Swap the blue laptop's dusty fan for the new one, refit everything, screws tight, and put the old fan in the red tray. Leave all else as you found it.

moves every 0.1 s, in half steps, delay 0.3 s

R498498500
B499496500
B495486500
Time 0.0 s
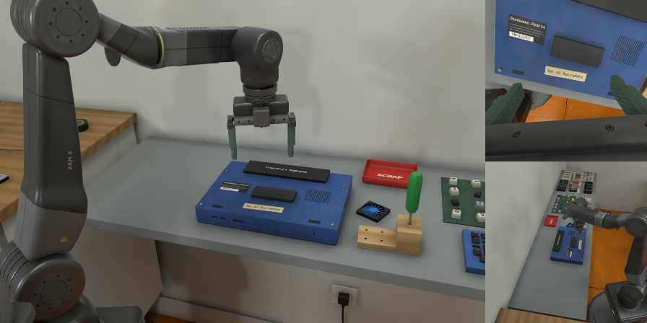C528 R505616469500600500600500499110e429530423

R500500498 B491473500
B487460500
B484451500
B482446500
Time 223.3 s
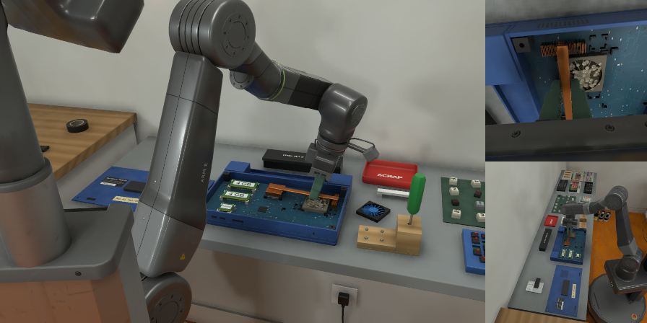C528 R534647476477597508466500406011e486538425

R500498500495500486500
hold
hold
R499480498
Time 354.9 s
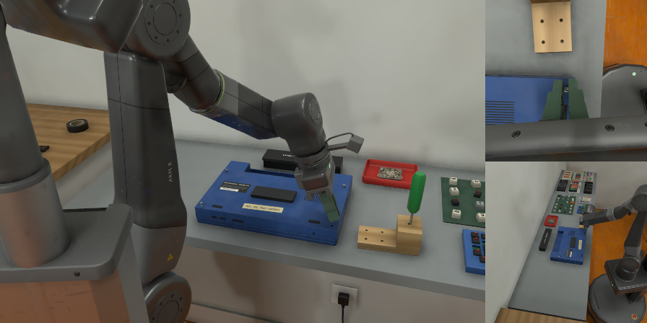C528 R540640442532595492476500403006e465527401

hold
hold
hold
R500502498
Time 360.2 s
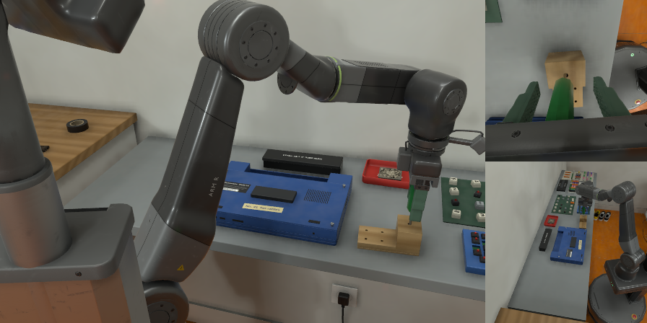C528 R577632436496600501474500403068e498538410

R498500500500500500460
R498500500500500500472
hold
hold
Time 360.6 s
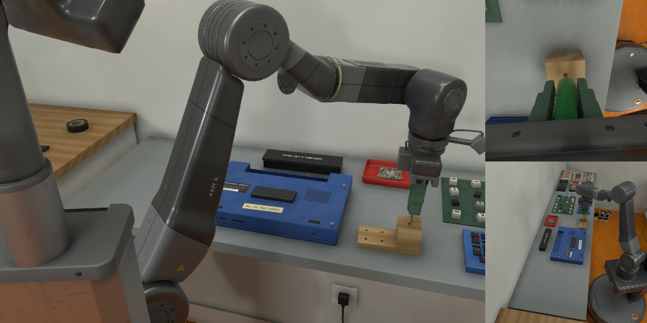C528 R577632436496600501474500403028e498538410

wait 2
R496490501500500498500
R494474501499500494500
R494456501497498493500
R496446501
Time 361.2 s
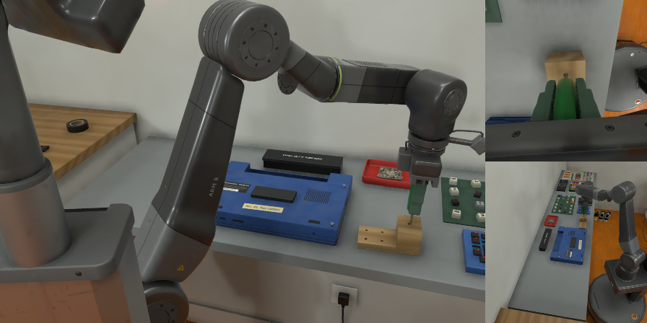C528 R577632436496600501474500403024e498538410

R498448500499500498500
R498454500
R498466500
R498486500
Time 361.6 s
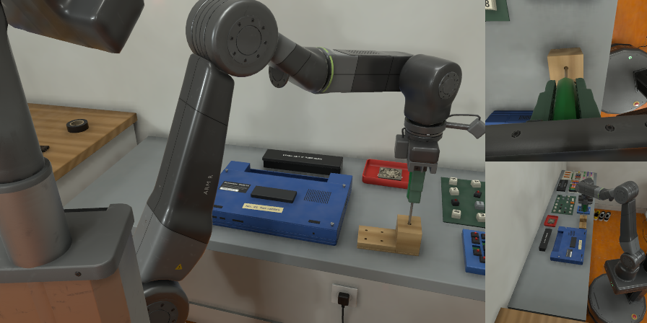C528 R576624437499600500475500403024e493536409

hold
hold
R481498502500486500500
R462496505500470500500
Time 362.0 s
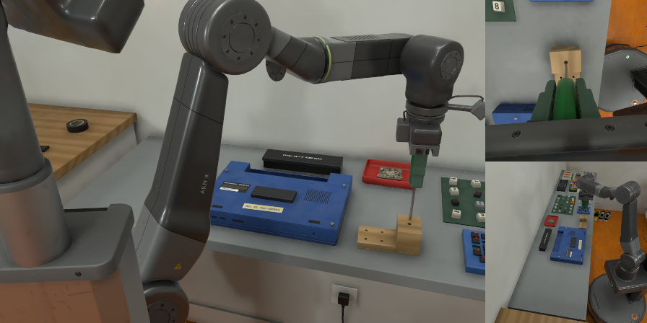C528 R576617436500600500474500403024e491535408

R438494510500452498500
R421496512502436500500
R409494513500424500500
R404494515500420500500
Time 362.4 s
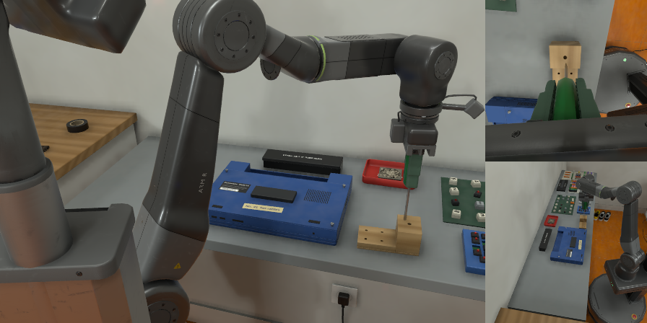C528 R573617437500600500485500401024e488534407

R406496515500424502500
R417496511500430502500
R439496508500448502500
R459496507500466500500
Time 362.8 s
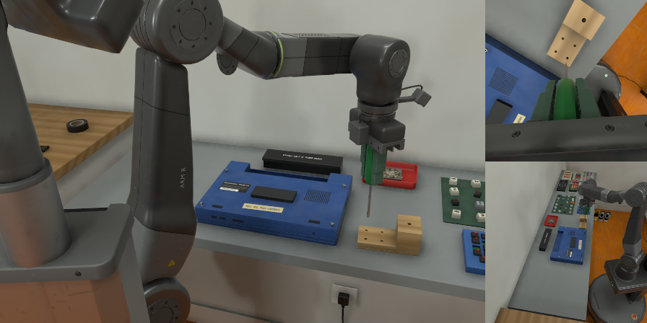C528 R553616440501600500540500408024e474529401

R479498503500484500500
hold
hold
hold
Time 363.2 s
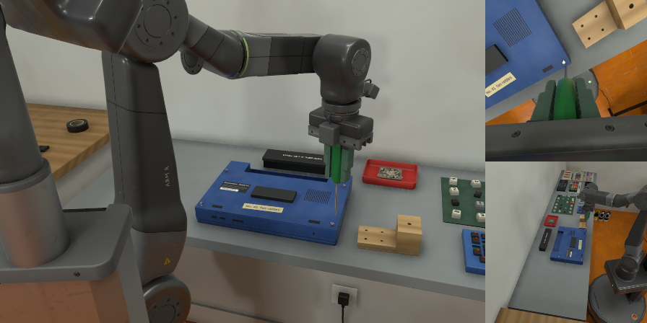C528 R539616442500600500573500432024e465527397

R500512500
R500524498500502500500
R500524498
R500516500
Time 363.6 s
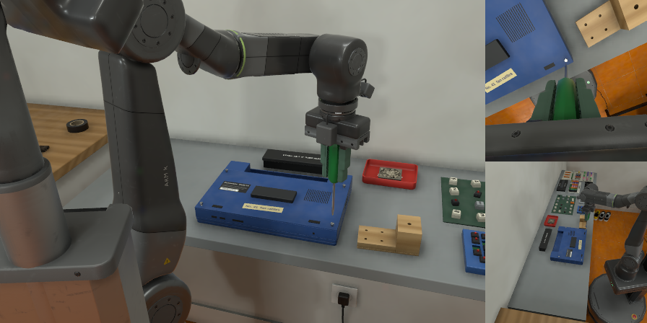C528 R539615442500600500574500433024e464527396

R497510503
R493504504
R493504503
R498504500
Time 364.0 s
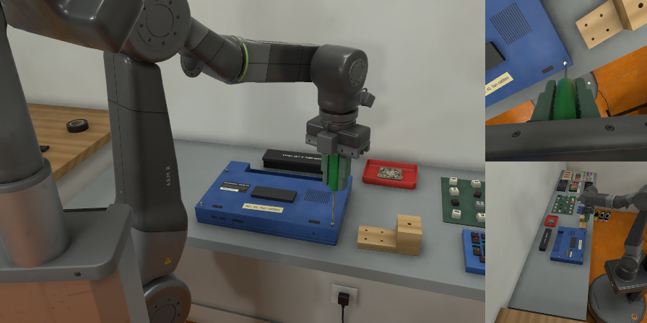C528 R539620442500600500574500432024e466527398

R500502498
hold
hold
hold
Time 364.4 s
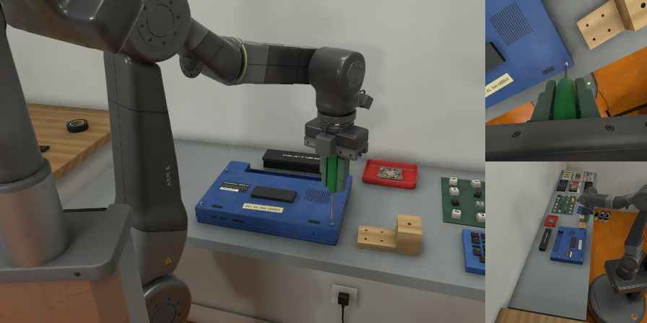C528 R539621442500600500574499432024e466527398

R498500500500548500500
R498500500500596500500
R498500500500610500500
R498500500500612500500
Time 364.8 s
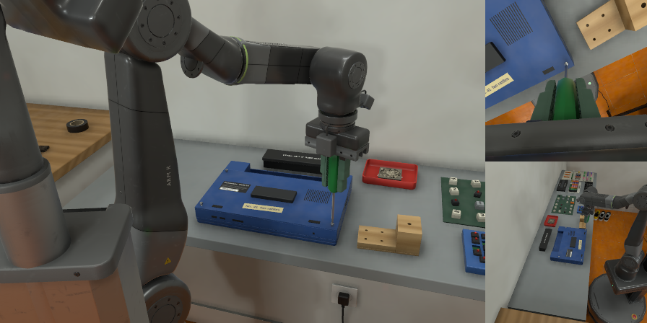C528 R539621442500600500570500429024e466527398

R500500500500612500500
R500500500500612500500
R498500500500612500500
R498500500500612498500
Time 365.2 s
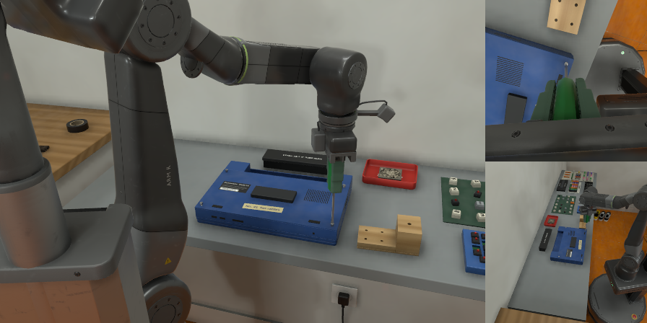C528 R539621442500600500493500400024e466527398

R498500500500612498500
R498500500500612500500
R500498500500612500500
R498498500500612500500
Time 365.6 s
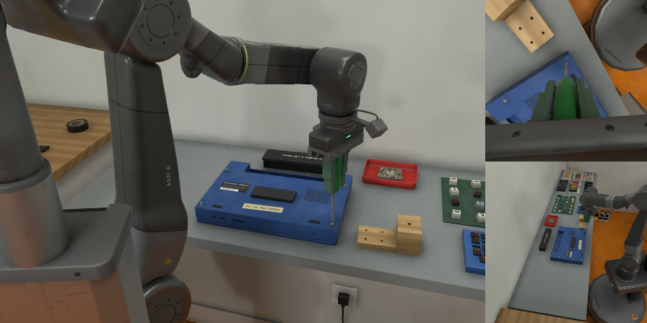C528 R539621442500600500420500440024e466527398

R498498500500612500500
R498498500500598498500
R498494500500538500500
R498490500500470500500
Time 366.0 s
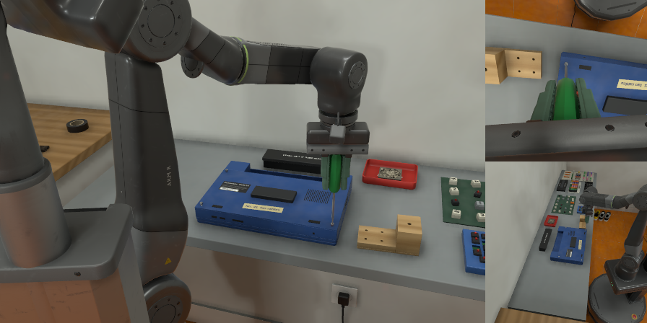C528 R539621442500600500402500522024e466527398

R498492500500420500500
R498496500500394500500
R500498500500386500500
R500498500500384500500
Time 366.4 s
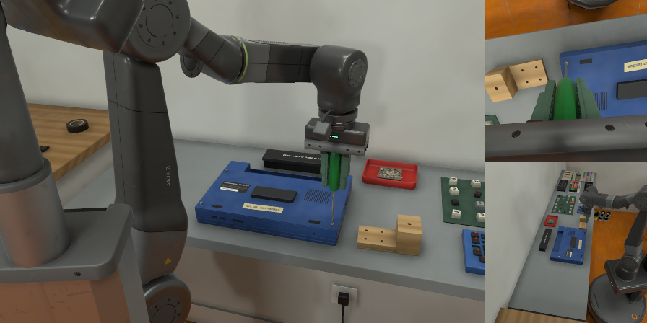C528 R539620442500600500405500531024e465527397

R498498500500384500500
R498500500500384500500
R498500501500384500500
R498500501500384500500
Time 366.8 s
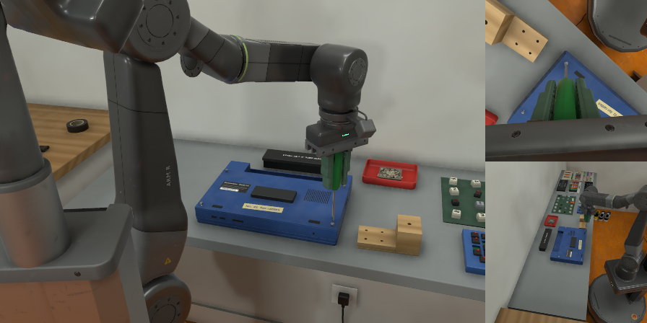C528 R539620442500600500415500447024e465527397

R498498500500382500500
R498498500500382500500
R498500500500384500500
R500502498500384500500
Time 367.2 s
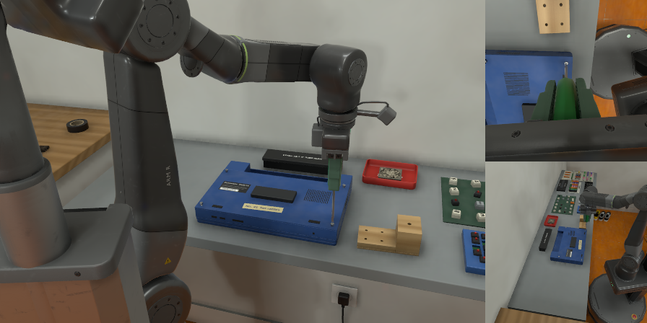C528 R539620442500600500488500401024e465527398

R500502498500384500500
R500502500500392500500
R496504501500432500500
R491506502
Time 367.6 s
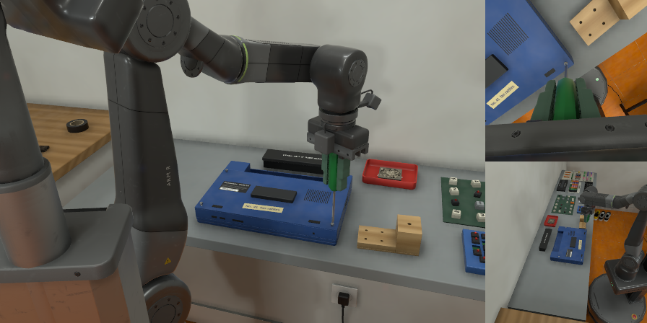C528 R539620442500600500570500429024e466527398

R491504502
hold
hold
R498500500501546502500
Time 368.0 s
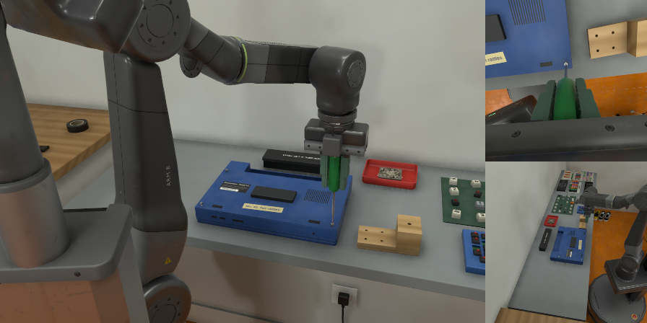C528 R539621442501600500593499463024e465527398

R500500500501594502500
R500500500502610500500
R498500500500610500500
R498500500500608500500
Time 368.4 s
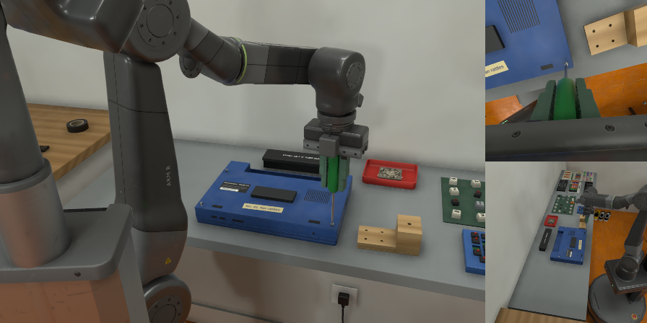C528 R539621442500600500581500441024e465527398

R498500500500608500500
R498500500500610500500
R498500500500610500500
R498500500500610500500
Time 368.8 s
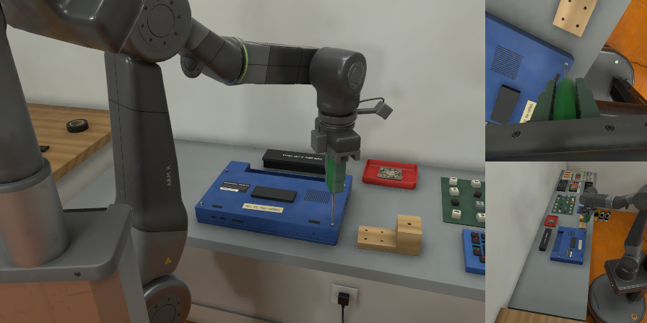C528 R539621442500600500521500402024e466527398

R498500500500610500500
R498500500500610498500
R498500500500610498500
R498498500500610500500
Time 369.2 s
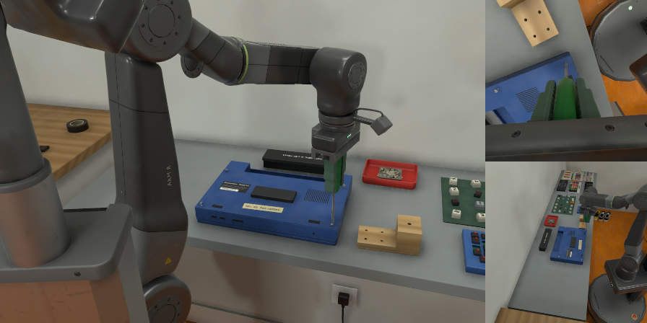C528 R539621442500600500432500426024e466527398

R500498500500610500500
R498498500500608500500
R499498498500596498500
R498494500500536498500
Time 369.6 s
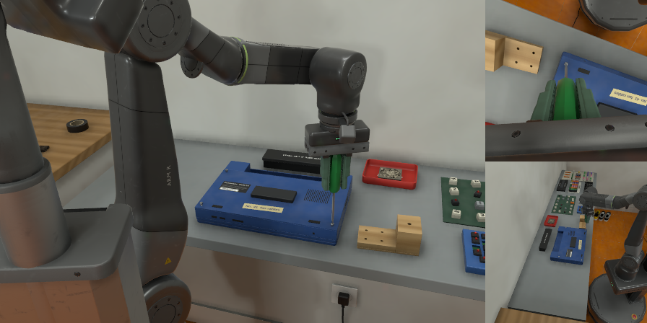C528 R539621442500600500400500491024e466527398

R498490500500468500500
R498492500500420500500
R500496500500394500500
R500498500500386500500
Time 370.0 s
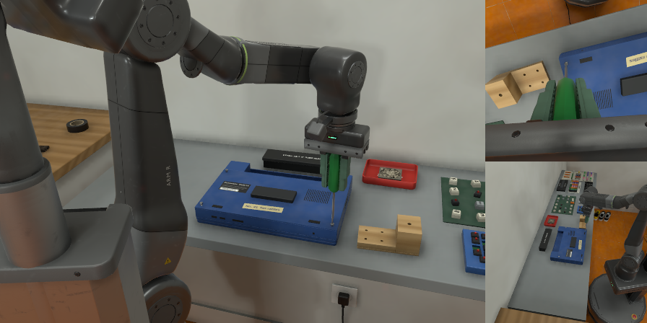C528 R539621442500600500410500544024e466527398

R498500500500386500500
R498498500500384500500
R498498500500384500500
R498500500500384500500
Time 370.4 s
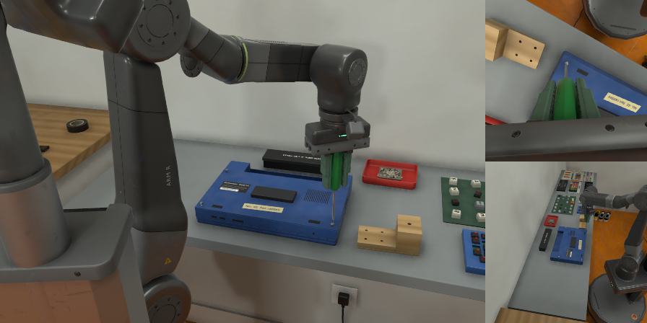C528 R539620442500600500406500467024e465527397

R498500501500384500500
R498498501500384500500
R498498500500382500500
R499500498500382500500
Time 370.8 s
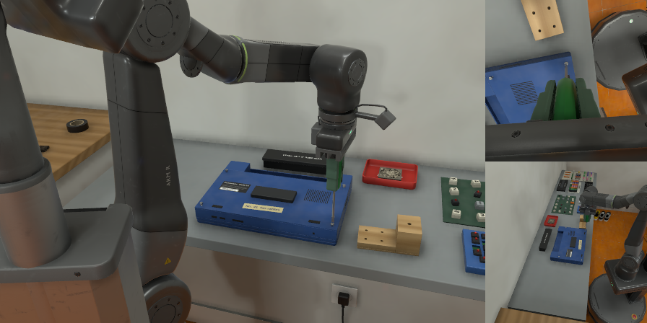C528 R539620442500600500466500406024e465527397

R499502498500384500500
R500502498500384500500
R500502500500392500500
R496504501500432500500
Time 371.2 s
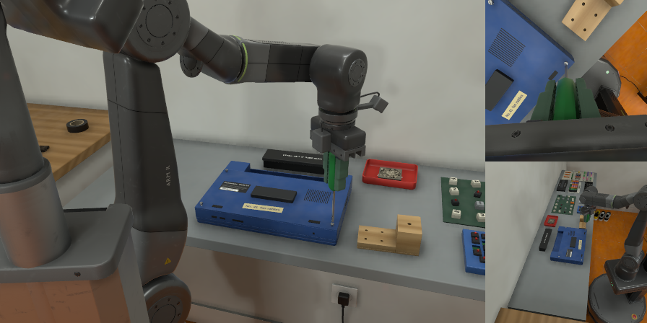C528 R539620442500600500553500415024e465527397

R491506502
R491504502
hold
hold
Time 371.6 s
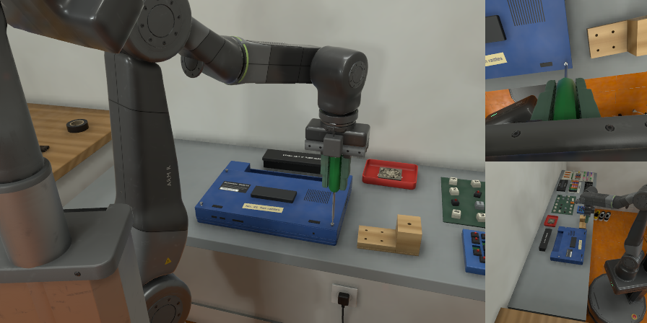C528 R539621442500600500593500463024e466527398

hold
R498500500501546502500
R500500500501594502500
R500500500500610502500
R500500500500610500500
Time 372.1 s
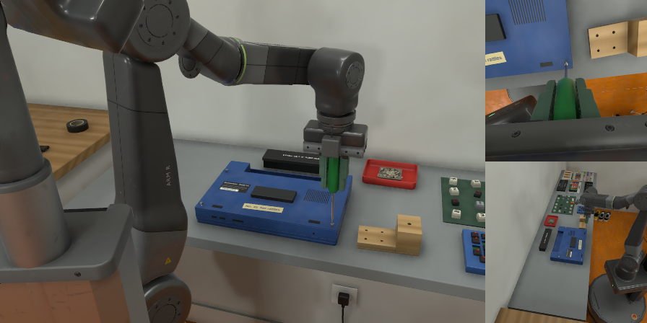C528 R539621442501600500593499463024e465527397

R498500500500610498500
R498500500500610498500
R500500500500610500500
R500500500500608500500
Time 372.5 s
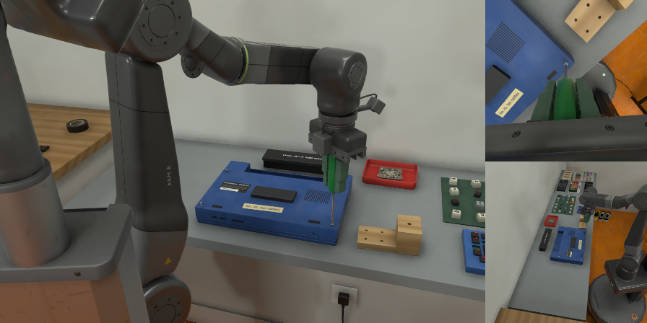C528 R539621442500600500550500413024e466527398

R500500500500608500500
R498500500500610498500
R498500500500610498500
R498500500500610498500
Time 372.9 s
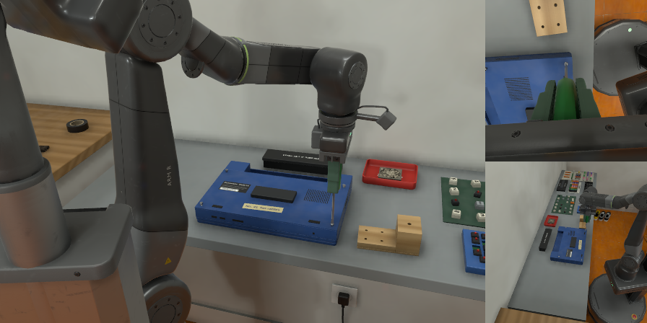C528 R539621442500600500459499409024e466527398

R498498500500610500500
R498498500500610500500
R498498500500610500500
R499498498500596500500
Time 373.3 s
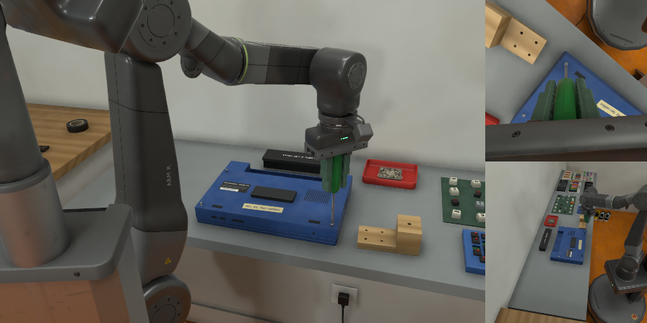C528 R539621442500600500405500470024e466527398

R498494500500536500500
R498490500498468500500
R498492500500420500500
R498496500500394500500
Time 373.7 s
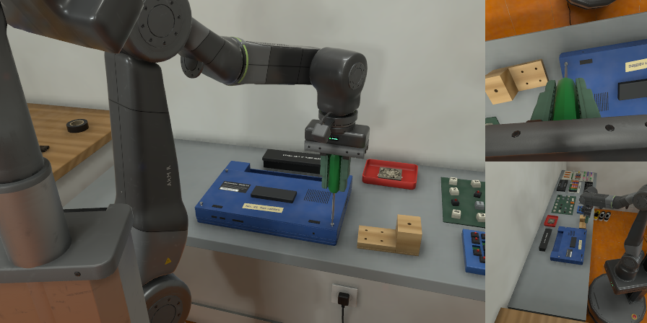C528 R539621442500600500412500548024e466527398

R500498500500386500500
R498498500500384500500
R498500500502384500500
R498500500502384500500
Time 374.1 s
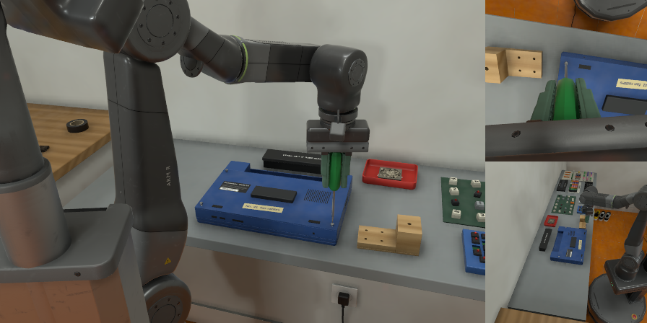C528 R539620442500600500400500500024e465527397

R498498500500384500500
R498498501500384500500
R498498501500384500500
R498500500500384500500
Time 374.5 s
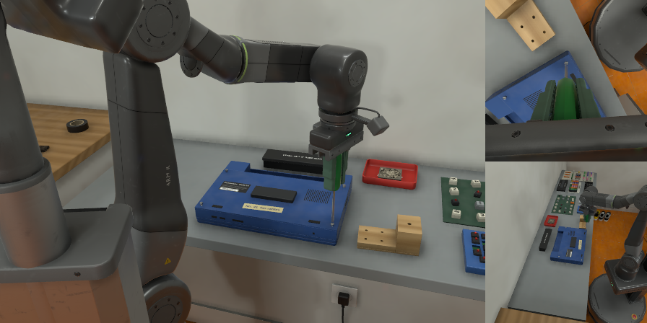C528 R539620442500600500437500422024e465527397

R500500498500382500500
R500502498500382500500
R500502498500384498500
R500502500500392498500
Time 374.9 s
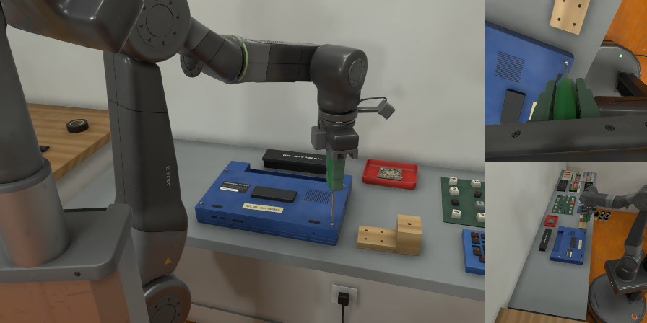C528 R539620442500600500521500402024e465527397

R494504501500434500500
R491506502500478500500
R491504502500496500500
hold
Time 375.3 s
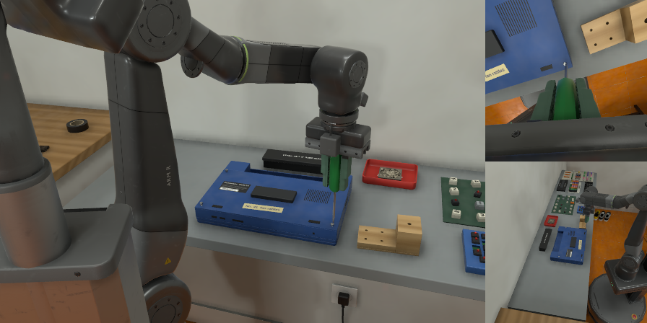C528 R539621442500600500589500454024e466527398

hold
hold
R498500500501548502500
R500500500501594502500
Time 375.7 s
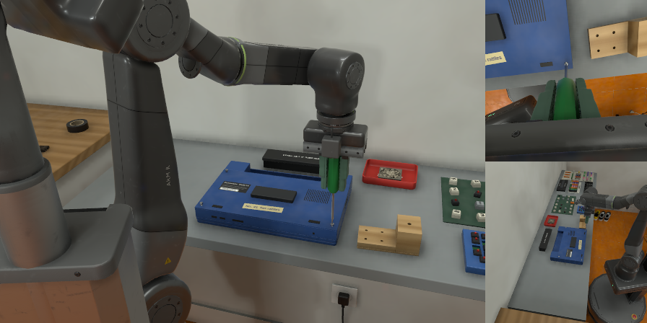C528 R539621442501600500593499463024e465527397

R500500500500610502500
R500500500500610500500
R500500500500608498500
R498500500500610498500
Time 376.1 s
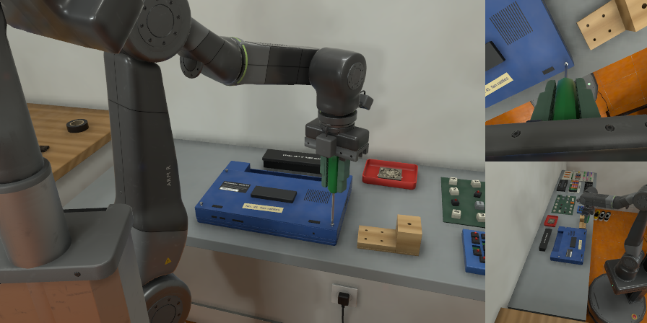C528 R539621442500600500567500426024e466527398

R500500500500610500500
R500500500500610500500
R498500500500610498500
R498500500500610498500
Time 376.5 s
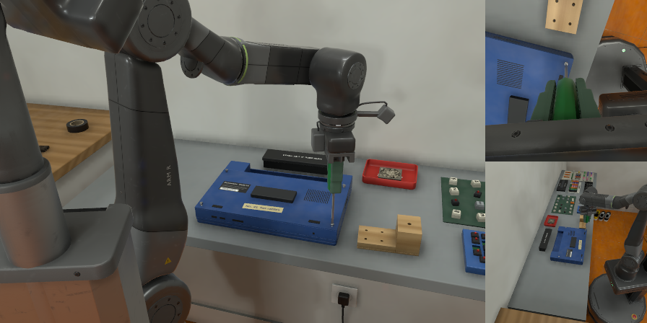C528 R539621442500600500489500401024e466527398

R498500500500608498500
R500500500500608500500
R500498500500610500500
R499498498500610500500
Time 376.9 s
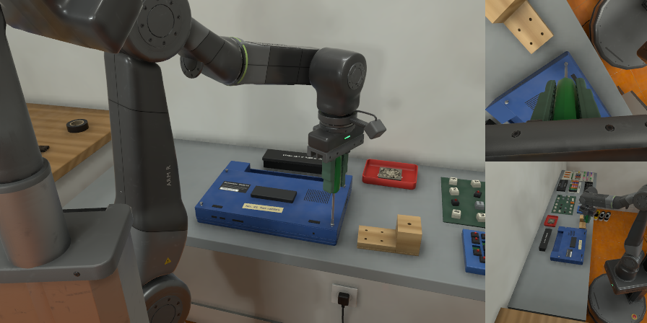C528 R539621442500600500418500442024e466527398

R499498498500610498500
R498498500499598498500
R498494500499536498500
R500490500500468500500
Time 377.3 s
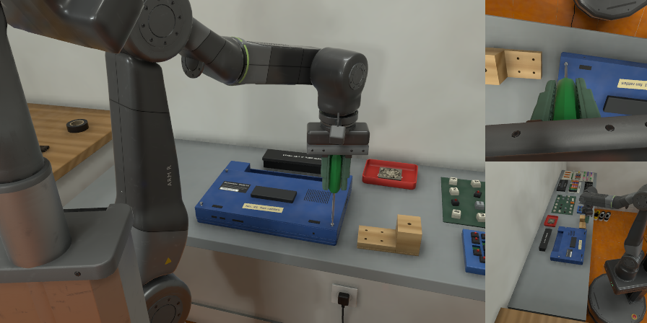C528 R539621442500600500402500522024e466527398

R500492500500420500500
R498496500500394500500
R498498500500386500500
R498498500500384500500
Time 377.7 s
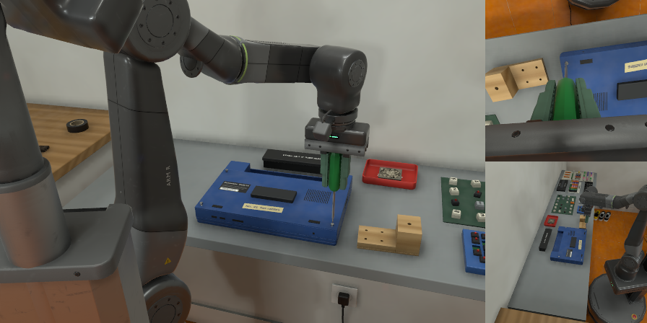C528 R539620442500600500405500531024e466527398

R498500500500384500500
R498500500500384500500
R498498500500384500500
R498498501500384500500
